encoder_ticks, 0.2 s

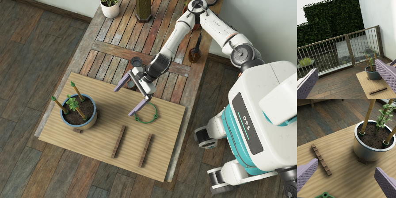R joints 49 74 -58 123 -129 51 38, 531 -279 194, 68 21 -70, 30 -95 1, 127. L joints 15 57 69 132 -62 89 1, 303 315 567, 77 -63 -10, -64 -76 -11, 128. Torso joints 379. Base. Camera 519 158 1285, -8 -36 -93, -97 24 0
2602,2892,1392,3448,576,2624,2482,127,2218,2694,2834,3548,1342,3060,2061,128,379,0,0,2048

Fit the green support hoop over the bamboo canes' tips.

2544,2953,1374,3515,558,2593,2495,127,2218,2694,2834,3548,1341,3060,2061,128,379,0,0,2048
